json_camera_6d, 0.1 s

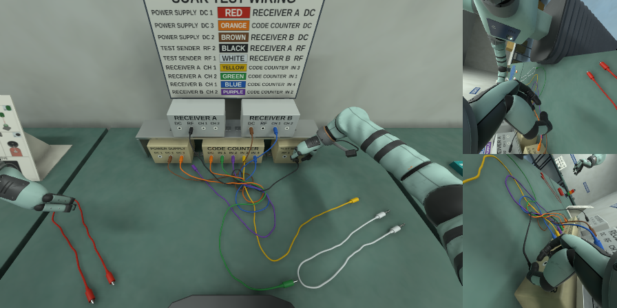R 247 21 653, -2 53 85, -99 11 -9, 3, tips 19 28 91, 16 49 92, 6 38 53. L -352 106 382, 12 40 91, -94 -25 24, 8, tips 15 -25 90, 14 -55 92, 5 -36 62. Base. Head 0 39. Camera 553, 0 -68 -74
{"right": {"position": [0.247, 0.021, 0.653], "rotation": [0.140, 0.843, -0.519, -0.990, 0.106, -0.094], "gripper": 0.003, "thumb": [0.019, 0.028, 0.091], "index": [0.016, 0.049, 0.092], "middle": [0.006, 0.038, 0.053]}, "left": {"position": [-0.352, 0.106, 0.382], "rotation": [-0.321, 0.882, -0.344, -0.939, -0.249, 0.237], "gripper": 0.008, "thumb": [0.015, -0.025, 0.090], "index": [0.014, -0.055, 0.092], "middle": [0.005, -0.036, 0.062]}, "base": [0.000, 0.000, 0.000], "head": [0.000, 0.681]}

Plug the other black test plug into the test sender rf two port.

{"right": {"position": [0.250, 0.006, 0.605], "rotation": [0.141, 0.841, -0.522, -0.990, 0.105, -0.098], "gripper": 0.008, "thumb": [0.017, 0.024, 0.091], "index": [0.015, 0.055, 0.092], "middle": [0.006, 0.037, 0.057]}, "left": {"position": [-0.352, 0.107, 0.380], "rotation": [-0.320, 0.883, -0.343, -0.939, -0.250, 0.235], "gripper": 0.009, "thumb": [0.014, -0.025, 0.090], "index": [0.014, -0.054, 0.092], "middle": [0.005, -0.037, 0.062]}, "base": [0.000, 0.000, 0.000], "head": [0.001, 0.681]}
